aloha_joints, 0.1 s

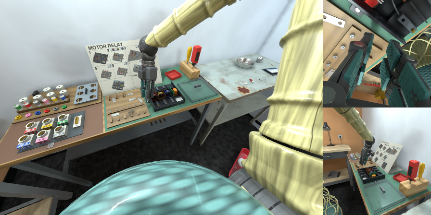R joints 144 20 36 113 -21 -61 96, 584 -41 92, -31 16 -94, -81 -56 18, 22. Torso joints 435. Camera 127 -18 482, 66 -15 -74, -22 -98 0
[2.511, 0.354, 0.629, 1.964, -0.374, -1.064, 1.680, 0.20, 0.435]

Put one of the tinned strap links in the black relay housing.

[2.433, 0.317, 0.720, 1.918, -0.317, -1.141, 1.621, 0.20, 0.435]
